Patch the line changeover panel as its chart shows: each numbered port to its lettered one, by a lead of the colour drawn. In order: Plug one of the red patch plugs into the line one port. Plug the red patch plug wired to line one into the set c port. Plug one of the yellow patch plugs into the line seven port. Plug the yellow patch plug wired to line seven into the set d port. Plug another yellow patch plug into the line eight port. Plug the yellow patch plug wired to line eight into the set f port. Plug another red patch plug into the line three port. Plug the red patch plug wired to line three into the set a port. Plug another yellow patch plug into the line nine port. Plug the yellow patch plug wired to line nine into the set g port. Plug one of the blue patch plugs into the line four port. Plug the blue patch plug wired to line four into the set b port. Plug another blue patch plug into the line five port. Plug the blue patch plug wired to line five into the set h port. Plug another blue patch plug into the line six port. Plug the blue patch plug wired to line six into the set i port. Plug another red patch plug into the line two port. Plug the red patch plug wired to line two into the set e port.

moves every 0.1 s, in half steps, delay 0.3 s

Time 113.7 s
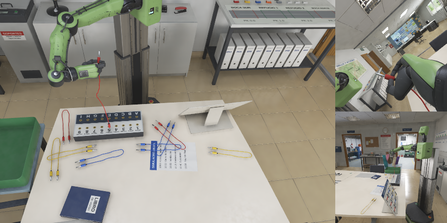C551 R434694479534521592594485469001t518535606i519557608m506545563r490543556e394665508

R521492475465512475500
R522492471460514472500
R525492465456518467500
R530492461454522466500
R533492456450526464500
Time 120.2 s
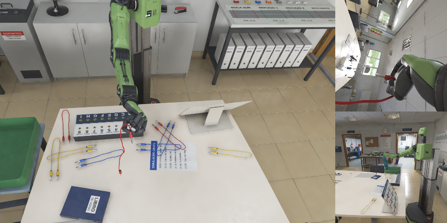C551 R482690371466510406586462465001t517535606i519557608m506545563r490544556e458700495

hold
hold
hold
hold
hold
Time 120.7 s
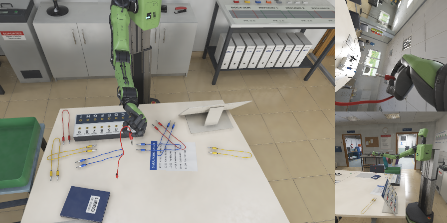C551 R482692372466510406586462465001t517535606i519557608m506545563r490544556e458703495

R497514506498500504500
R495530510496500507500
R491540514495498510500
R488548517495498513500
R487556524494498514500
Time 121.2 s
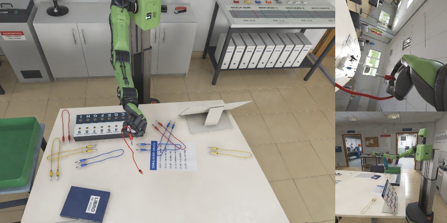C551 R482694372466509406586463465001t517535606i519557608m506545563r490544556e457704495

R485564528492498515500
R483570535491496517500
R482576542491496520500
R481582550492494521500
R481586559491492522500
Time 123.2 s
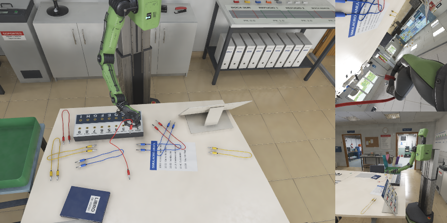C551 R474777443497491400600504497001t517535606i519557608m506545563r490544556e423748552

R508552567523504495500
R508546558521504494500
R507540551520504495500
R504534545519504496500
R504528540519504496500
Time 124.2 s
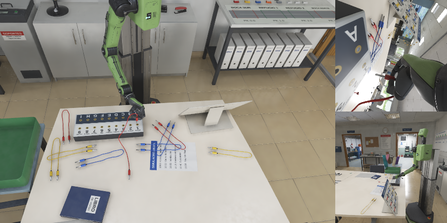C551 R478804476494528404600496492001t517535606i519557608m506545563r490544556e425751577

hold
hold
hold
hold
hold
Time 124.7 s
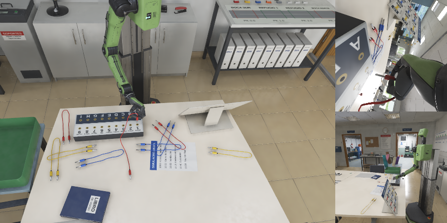C551 R478806478493531405600496492001t517535606i519557608m506545563r490544556e425751578

R500500500500500500500
hold
hold
hold
hold
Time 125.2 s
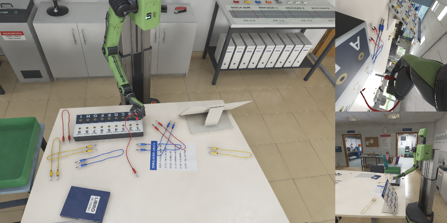C551 R478806478493531405600496492001t517535606i519557608m506545563r490544556e425751578

hold
hold
R501506499506502497500
R499512499513504496500
R499516499519506494500
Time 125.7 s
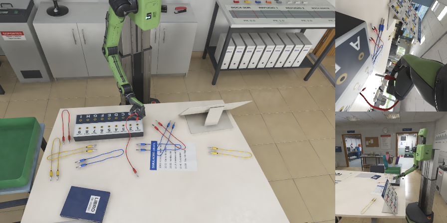C551 R478806478493531405600496492001t517535606i519557608m506545563r490544556e425751578

R499516499519508494500
R499516499513506496500
R500514500504502499500
R500508500
hold
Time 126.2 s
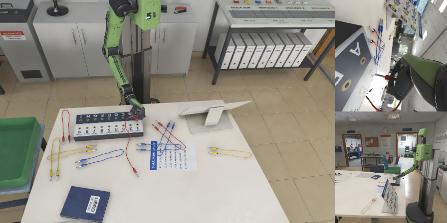C551 R477810478491542410599493487001t517535606i519557608m506545563r490544556e425751577

R500500500
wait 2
R500502503
R500506503
R500510503
R500512500
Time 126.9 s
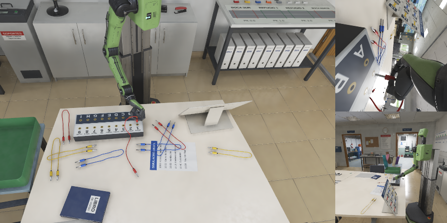C551 R477812478490544411599493486001t517535606i519557608m506545563r490544556e426751576

R500512500501500499500
R500510500
hold
R497508503501500501500
hold
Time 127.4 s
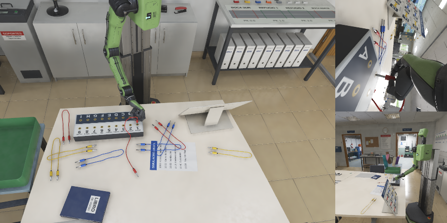C551 R478814478490544411599492485001t516535606i519557608m506545563r490544556e427752576

R496508501
R496506501
R496496501
R496488501t505522486i504480486
R499488499
hold
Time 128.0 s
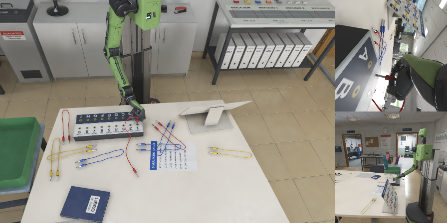C551 R478814478490544411599492485001t515535606i519557608m506545563r490544556e427752576

R501498501
hold
R500500500499500499500
R500504500495500494500
R501508499492500491500
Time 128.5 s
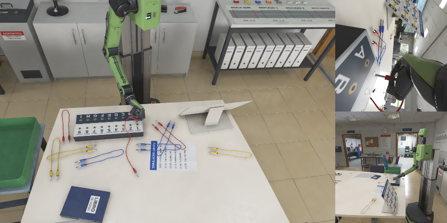C551 R477812478490544411599492485001t516535606i519557608m506545563r490544556e426751577

R503510500495500491500
R501512501
R500512500
R500508500
hold
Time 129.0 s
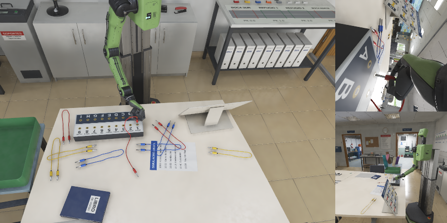C551 R478813478493541409598487486001t516535606i519557608m506545563r490544556e427752576

hold
hold
R499502499
R499506499500500500500
R499510499
R500514500
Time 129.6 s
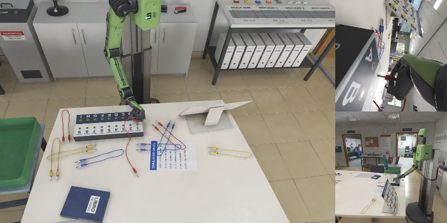C551 R478815478493541409598486486001t516535606i519557608m506545563r490544556e428752575

R500518500
R500522500
R500522500501500501500
R499526501
R497528500501502501500
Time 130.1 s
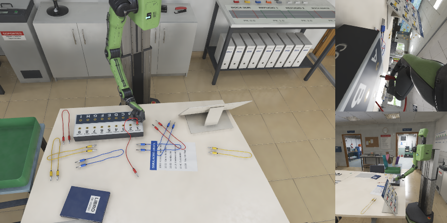C551 R477817478492541409598486485001t515535606i519557608m506545563r490544556e430752573

R497528500t507521487i504480487
R497522500
R497518500
hold
hold
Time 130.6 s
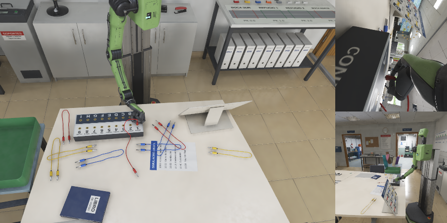C551 R478821478492540409598486485001t514535606i519557608m506545563r490544556e432753571

Rt505517491i503485491
R497514500t502506497i501494497
Rt500499500i500501500
R499512499t500498500i500502500
R499508499t501496501i500502500
R499500499500500500500t501495501i500503500
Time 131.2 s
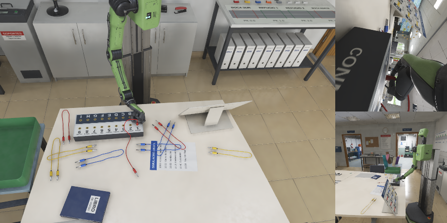C551 R478821478492540409598486485001t514535606i518558608m506545563r490544556e433753571

R500498500t502492501i499508500m500499505r500498504
R500496503t502496500i499508500m500500506r500497506
R502486517500498500500i499504500m500500506r500497507
R504472537t501501500m500500506r500499505
R505448555501496499500m500499505r500500504
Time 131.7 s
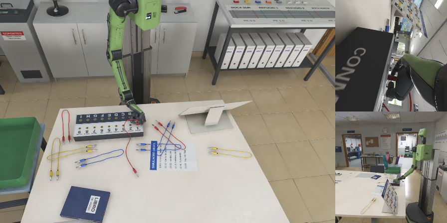C551 R477822478491541409598486485012t515527607i518565608m506544566r490542558e433753571

R505424561501496499500t501500500
R504412554500496500500
R503414538500496500500m500500501
R502430526
R501450516499498499500
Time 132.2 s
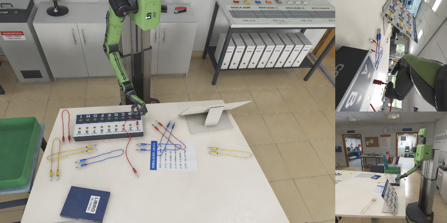C551 R479809490494542410598486487013t517527606i517567608m506544573r490540565e425750585

R501472507
hold
hold
hold
hold
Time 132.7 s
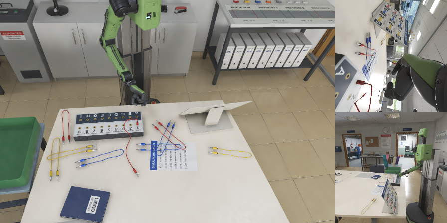C551 R479795496496542409598486489013t517527606i517567608m506544574r490540566e418746595

R487512507511502495500
R473526515523506487500
R457538521535510481500
R444548522545516477500
R436548519550522475500
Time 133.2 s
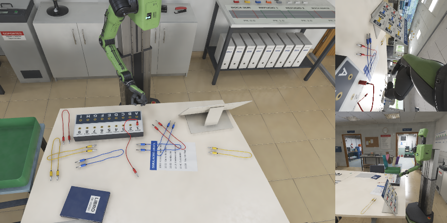C551 R477797497496547412598483487013t517527606i517567608m506544574r490540566e417745595

R432546515552526476500
R431542505550532478500
R431536496547536477500
R433526481543540479500
R435516468539544480500
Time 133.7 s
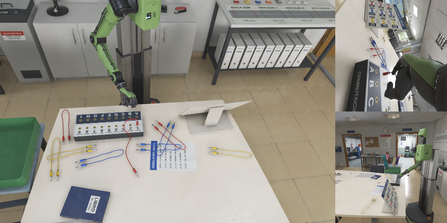C551 R461810503497581441588474460013t517527606i517567608m506544574r490540566e404740591

R436508456535548481500
R437502447530552483500
R437496439525556482500
R436490434520560481500
R433484431516564482500
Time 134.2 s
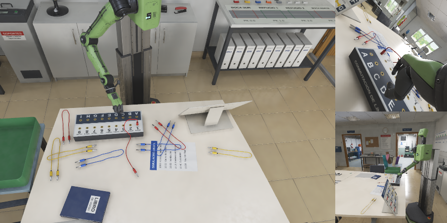C551 R442816497498597476558482420013t517527606i517567608m506544574r490540566e393734578

R430478428512566483500
R430474428506568480500
R429470430502570482500
R427466434498570483500
R427464437492570483500
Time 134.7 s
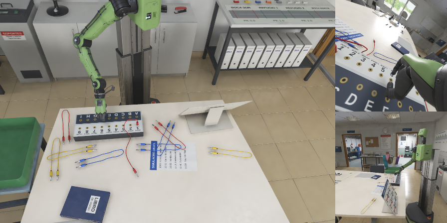C551 R423812480507599491501491400013t517527606i517567608m506544574r490540566e387728564

R425460441488570481500
R424456445484570483500
R424454451481568485500
R426452454478566485500
R432452462476560487500
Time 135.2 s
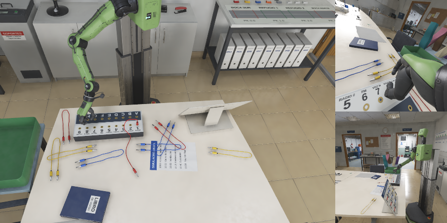C551 R403802463516596478438492422013t517527606i517567608m506544574r490540566e384722552

R440456471476550489500
R453464479479538492500
R468472486485528495500
R483484494
R496494498497504500500
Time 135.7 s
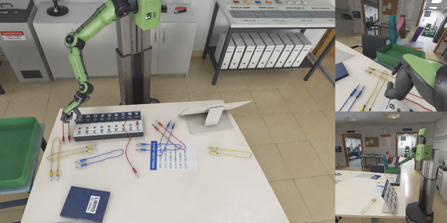C551 R385791452508587452405492468013t517527606i517567608m506544574r490540566e382717545

hold
hold
B500500501
B502500508
B505500522
R503500497 B509500539
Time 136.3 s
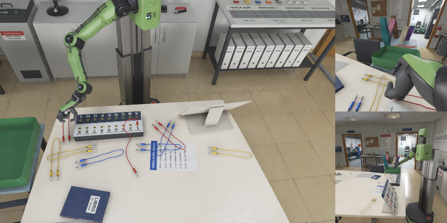C551 R382788450505584446403492478013t517527606i517567608m506544574r490540566e382715543

B513501552
R507500496 B515501562
B516501567
B516501569
B516501567
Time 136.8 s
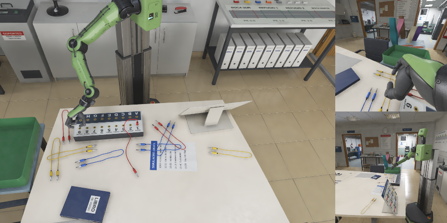C551 R401788439511584447406492467013t517527606i517567608m506544574r490540566e392715531

R501500501 B515501561
B512501551
R499500501 B509500538
B506500523
R494498503
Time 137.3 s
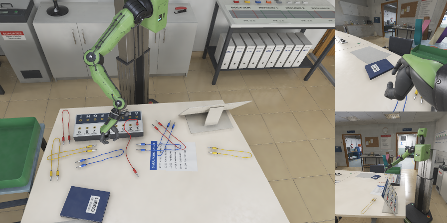C551 R453788419524584452417492445013t517527606i517567608m506544574r490540566e420716507

R494498503
R496500501
hold
hold
hold
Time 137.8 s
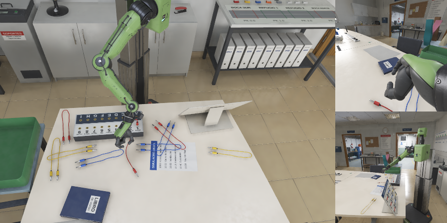C551 R469788416527584454421492439013t517527606i517567608m506544574r490540566e430715501

R500504500
R499514501e500514500
R500526500e499528499
R501538501e500540500
R503548500e501546501
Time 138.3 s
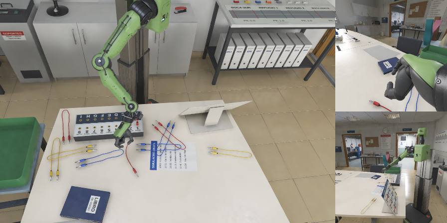C551 R469788416527584454421492439013t517527606i517567608m506544574r490540566e430716501

R500556500e506554503
R500554500e506552503
R501548501e503548503
R501544501e500544500
R501546501e500544500
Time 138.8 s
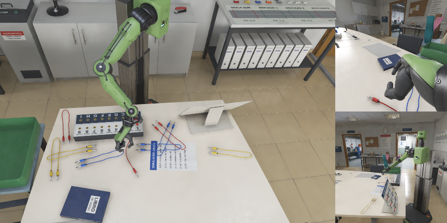C551 R468800416527585454421492439013t517527606i517567608m506544574r490540566e430727501

R500548500e501546501
R501546501e501546501
R501544501e500544500
R500544500e500544500
R500544500e500544500
